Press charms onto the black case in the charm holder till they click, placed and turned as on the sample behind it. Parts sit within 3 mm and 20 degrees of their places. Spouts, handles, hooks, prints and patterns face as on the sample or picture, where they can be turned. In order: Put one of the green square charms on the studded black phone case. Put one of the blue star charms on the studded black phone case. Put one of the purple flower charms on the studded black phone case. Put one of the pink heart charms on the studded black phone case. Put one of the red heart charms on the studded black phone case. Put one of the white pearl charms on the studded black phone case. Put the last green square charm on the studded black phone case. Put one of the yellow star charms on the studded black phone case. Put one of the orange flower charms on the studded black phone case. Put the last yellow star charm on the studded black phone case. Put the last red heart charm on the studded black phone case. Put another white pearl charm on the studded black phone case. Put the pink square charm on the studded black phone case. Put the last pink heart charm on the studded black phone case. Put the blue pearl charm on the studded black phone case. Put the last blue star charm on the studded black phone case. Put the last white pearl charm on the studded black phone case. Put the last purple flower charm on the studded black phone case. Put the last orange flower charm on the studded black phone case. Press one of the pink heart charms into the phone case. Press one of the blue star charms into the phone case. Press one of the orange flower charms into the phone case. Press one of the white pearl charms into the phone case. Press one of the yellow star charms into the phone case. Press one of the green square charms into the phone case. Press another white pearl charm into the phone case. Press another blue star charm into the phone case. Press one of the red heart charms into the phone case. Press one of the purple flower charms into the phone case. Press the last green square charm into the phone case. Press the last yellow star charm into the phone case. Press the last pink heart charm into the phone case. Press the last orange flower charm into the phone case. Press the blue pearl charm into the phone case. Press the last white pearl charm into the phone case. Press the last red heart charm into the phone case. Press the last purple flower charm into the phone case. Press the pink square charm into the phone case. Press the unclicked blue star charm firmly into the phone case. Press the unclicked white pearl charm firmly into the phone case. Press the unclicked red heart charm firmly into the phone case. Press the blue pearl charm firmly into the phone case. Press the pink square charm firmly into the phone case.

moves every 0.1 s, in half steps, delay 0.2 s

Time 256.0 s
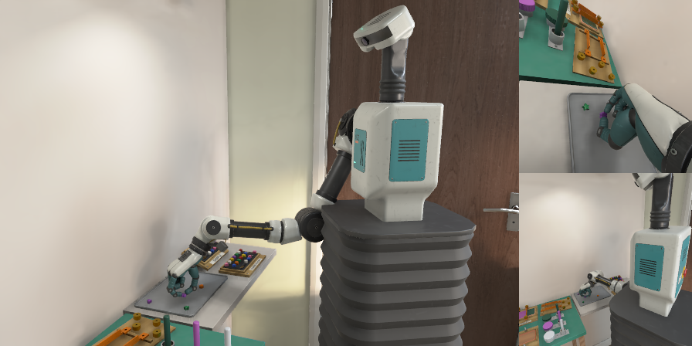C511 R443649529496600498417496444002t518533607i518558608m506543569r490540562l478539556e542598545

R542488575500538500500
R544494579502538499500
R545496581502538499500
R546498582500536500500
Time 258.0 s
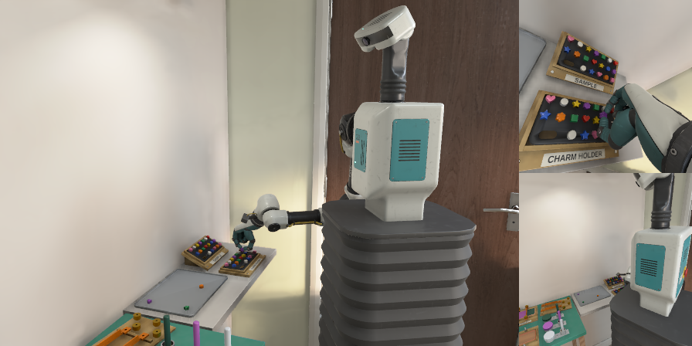C511 R486645611497600503427496568002t518533607i518558608m506543569r490540562l478539556e586599595

R509506518501524497500t499502498r500501499
R505502509502516499500
R501500502
hold
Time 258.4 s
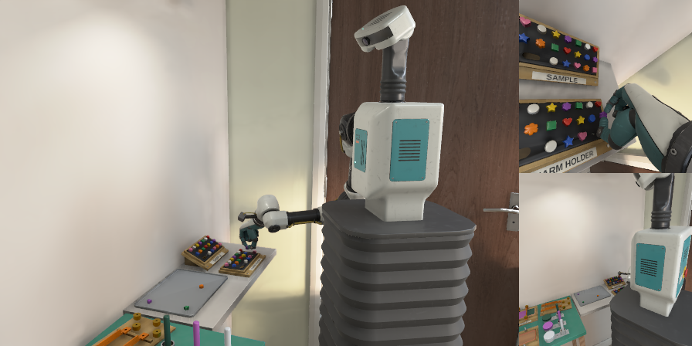C511 R489647618498600503444496583002t518533607i518558608m506543569r490541562l478539556e586598597

hold
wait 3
R499498498
R498498496500502500500
hold
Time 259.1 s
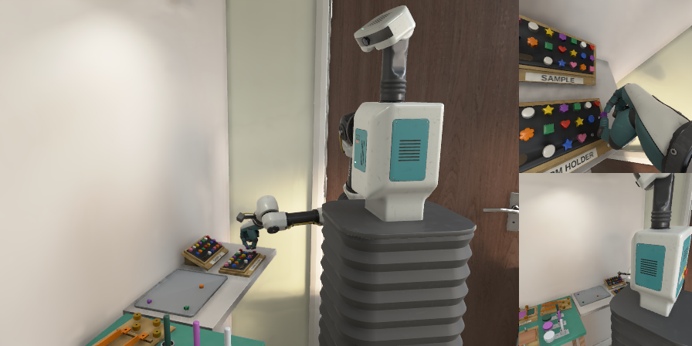C511 R490647618498600504447496584002t517533606i518558608m506543569r490541562l478539556e585599596

R499498498500500500500
hold
hold
hold
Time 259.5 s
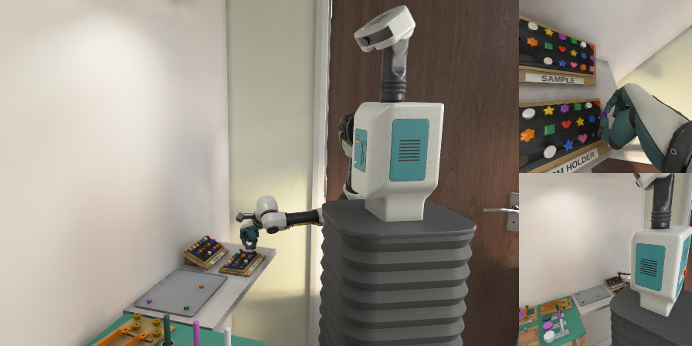C511 R489647618498600503447496585002t517533606i518558608m506543569r490541562l478539556e585599596

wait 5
R494494492
R485490485
R473486474
R460484462
